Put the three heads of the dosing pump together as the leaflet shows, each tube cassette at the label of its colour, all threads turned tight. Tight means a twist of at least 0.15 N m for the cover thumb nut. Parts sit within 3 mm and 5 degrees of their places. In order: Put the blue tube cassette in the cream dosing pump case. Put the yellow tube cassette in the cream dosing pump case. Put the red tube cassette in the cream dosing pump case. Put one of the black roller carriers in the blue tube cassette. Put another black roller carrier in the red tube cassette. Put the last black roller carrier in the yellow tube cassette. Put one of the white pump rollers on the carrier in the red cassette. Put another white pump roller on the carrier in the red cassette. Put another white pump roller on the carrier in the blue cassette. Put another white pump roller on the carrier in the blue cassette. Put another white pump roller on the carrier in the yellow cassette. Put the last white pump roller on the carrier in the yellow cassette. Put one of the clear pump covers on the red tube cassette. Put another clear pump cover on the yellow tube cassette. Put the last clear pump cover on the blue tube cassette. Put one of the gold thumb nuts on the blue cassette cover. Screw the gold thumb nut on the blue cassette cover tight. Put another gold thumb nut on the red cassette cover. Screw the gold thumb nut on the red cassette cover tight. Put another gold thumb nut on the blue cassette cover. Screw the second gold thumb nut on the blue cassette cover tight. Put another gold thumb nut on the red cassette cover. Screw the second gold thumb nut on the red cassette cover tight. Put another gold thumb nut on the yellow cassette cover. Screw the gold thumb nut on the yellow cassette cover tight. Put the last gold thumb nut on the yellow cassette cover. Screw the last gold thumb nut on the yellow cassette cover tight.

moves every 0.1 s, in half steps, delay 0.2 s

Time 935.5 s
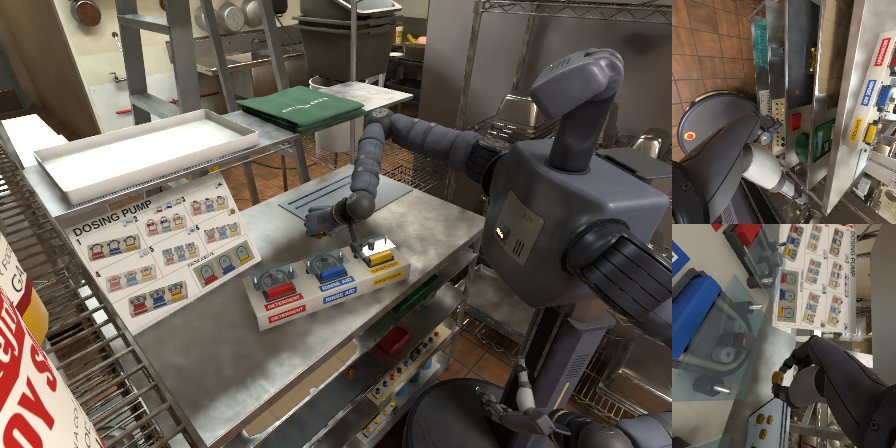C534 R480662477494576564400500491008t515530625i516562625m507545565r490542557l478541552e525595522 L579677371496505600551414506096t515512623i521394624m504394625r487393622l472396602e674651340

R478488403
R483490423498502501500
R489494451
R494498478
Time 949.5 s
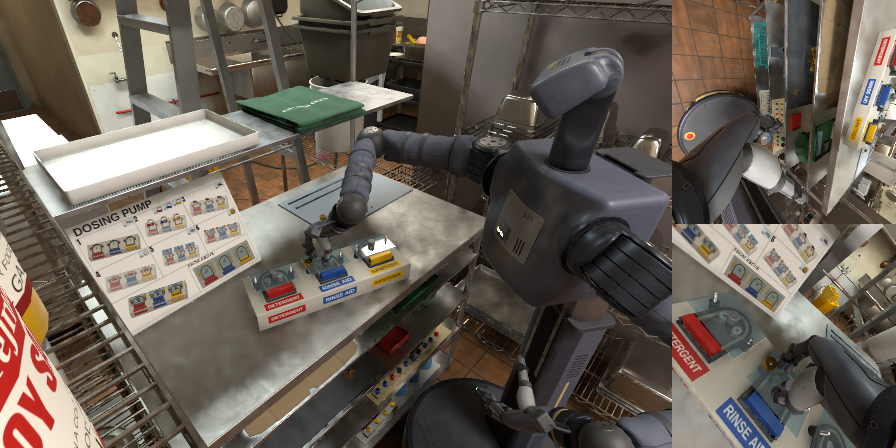C534 R482664457500600500428500570029t515525624i523569625m506569625r490540566l478540559e521606516 L579677371496505600551414506096t515512623i521394624m504394625r487393622l472396602e674651340

hold
R477500524
R453500534
R436500499
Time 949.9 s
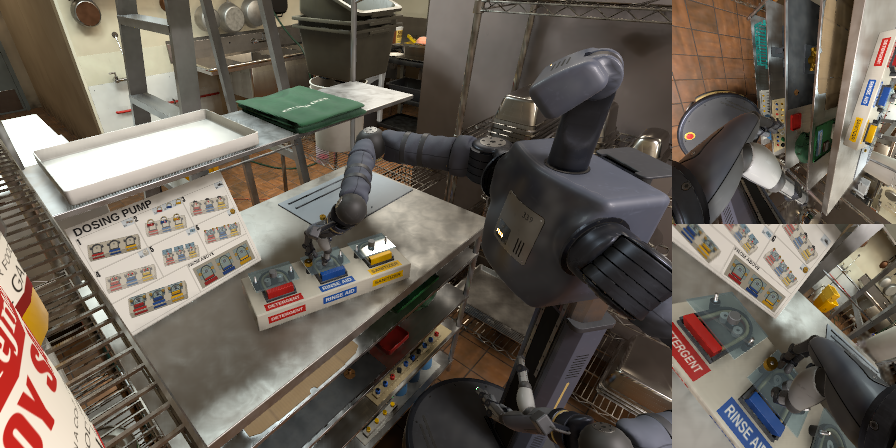C534 R480664459500600500428500570028t515525624i524569625m506569625r490540566l478540559e521606517 L579677371496505600551414506096t515512623i521394624m504394625r487393622l472396602e674651340

R437500452
R477498432e467500435
R521498443t510509500e482496464
R556502499t504504500e508500516
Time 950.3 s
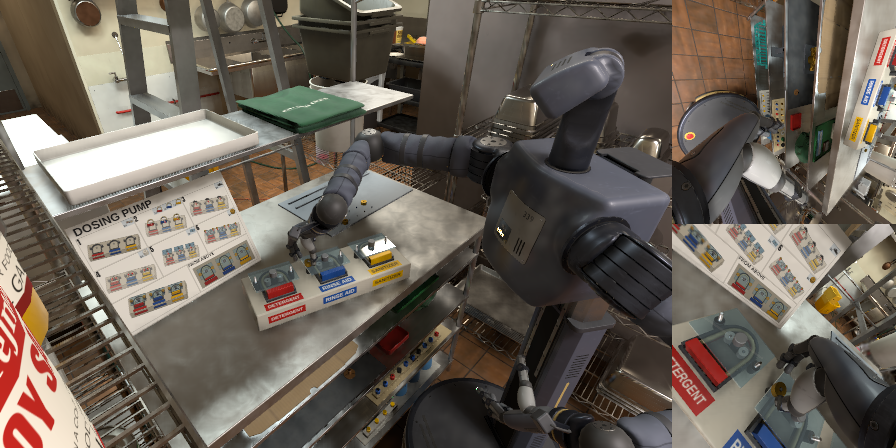C534 R471664451500600500428500570030t513523624i524569625m506569625r490540566l478540559e517606510 L579677371496505600551414506096t515512623i521394624m504394625r487393622l472396602e674651340

R564500555t501501500e529500559
R530502573e532498560
R482500555e520494537
R442498498 Le500498500
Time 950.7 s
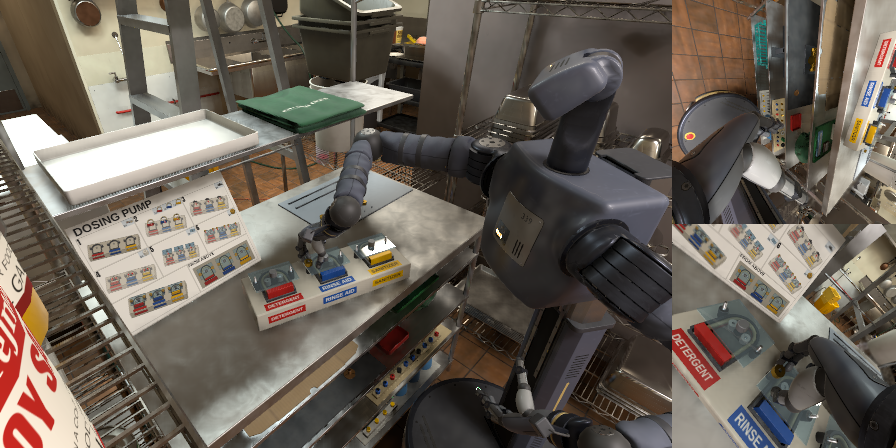C534 R479664460500600500428500570029t515525624i524569626m506569625r490540566l478540559e521606517 L579677372496505600551414507096t515512623i521394624m504394625r487393622l472396602e674651340

R433500445
R475500429
R521500447t512508500
R558502502
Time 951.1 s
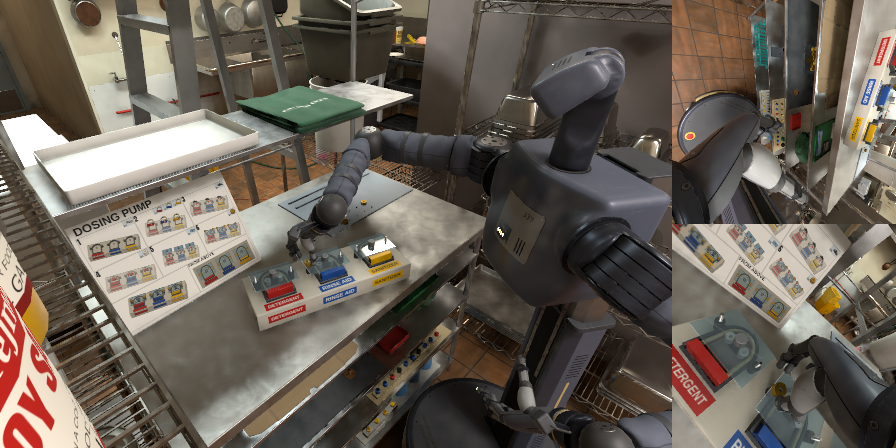C534 R471664451500600500428500570030t514523624i524569626m506569625r490540566l478540559e517605510 L579677371496505600551414506096t515512623i521394624m504394625r487393622l472396602e674651340

R565498552t501501500
R528500569
R480500552
R442500498
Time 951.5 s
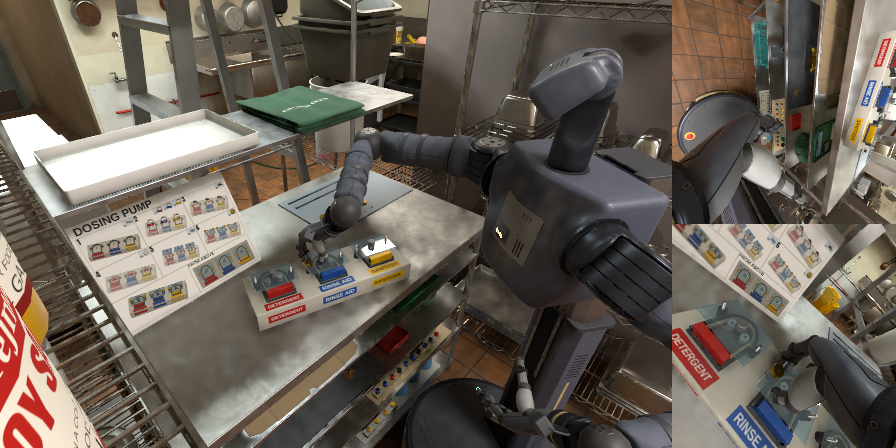C534 R479664459500600500428500570029t515525624i524570626m506569625r490540566l478540559e521606517 L579677371496505600551414506096t515512623i521394624m504394625r487393622l472396602e674651340

R434502446
R476500430
R520498445t509509500e482498464
R558502502t503503500e507494515
